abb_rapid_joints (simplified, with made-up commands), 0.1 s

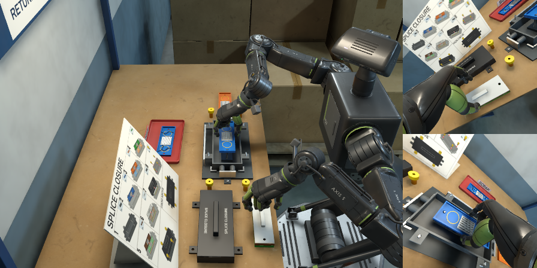R joints 105 21 -89 111 68 -91 90, 459 -2 75, 2 0 -100, 100 0 2, 33, tips 14 14 124, 15 81 125, 7 44 65, -10 42 58, -21 41 53. L joints 139 93 -113 135 81 -83 43, 358 342 82, 0 0 -100, -100 0 0, 61, tips 15 -9 125, 24 -85 126, 7 -85 125, -10 -40 66, -21 -39 60. Torso joints 241. Base. Camera 491 1135 996, 4 -78 -63, -100 -3 -2
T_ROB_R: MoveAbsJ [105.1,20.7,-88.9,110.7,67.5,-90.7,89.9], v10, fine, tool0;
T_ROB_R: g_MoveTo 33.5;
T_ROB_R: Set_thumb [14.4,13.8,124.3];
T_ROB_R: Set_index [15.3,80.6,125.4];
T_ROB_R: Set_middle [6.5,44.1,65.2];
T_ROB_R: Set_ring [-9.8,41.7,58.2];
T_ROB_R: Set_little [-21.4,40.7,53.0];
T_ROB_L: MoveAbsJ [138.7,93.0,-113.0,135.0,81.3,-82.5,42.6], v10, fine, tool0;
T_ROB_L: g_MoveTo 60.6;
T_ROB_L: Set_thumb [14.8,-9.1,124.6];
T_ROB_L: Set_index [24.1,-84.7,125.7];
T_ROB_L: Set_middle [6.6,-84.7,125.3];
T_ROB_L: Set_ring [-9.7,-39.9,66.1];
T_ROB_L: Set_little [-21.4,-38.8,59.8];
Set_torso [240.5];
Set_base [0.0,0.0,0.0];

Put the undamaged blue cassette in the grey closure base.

T_ROB_R: MoveAbsJ [104.6,20.8,-89.3,110.9,66.9,-90.4,90.1], v30, fine, tool0;
T_ROB_R: g_MoveTo 18.6;
T_ROB_R: Set_thumb [14.7,20.9,123.5];
T_ROB_R: Set_index [15.8,73.8,124.9];
T_ROB_R: Set_middle [6.5,44.1,65.9];
T_ROB_R: Set_ring [-9.9,41.9,57.9];
T_ROB_R: Set_little [-20.9,40.7,53.0];
T_ROB_L: g_MoveTo 60.5;
T_ROB_L: Set_thumb [14.8,-9.4,124.6];
T_ROB_L: Set_index [24.1,-84.4,125.7];
T_ROB_L: Set_middle [6.6,-85.2,125.3];
T_ROB_L: Set_ring [-9.8,-40.2,65.9];
T_ROB_L: Set_little [-21.2,-38.8,59.8];
